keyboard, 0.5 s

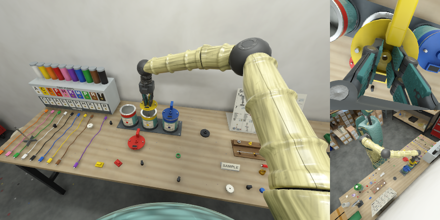R -105 589 700, 0 100 -2, 99 0 -16, 18. Base. Camera 817, 0 68 73, 100 0 0

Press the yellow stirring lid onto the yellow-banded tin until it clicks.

> a4 f18 w9 x17
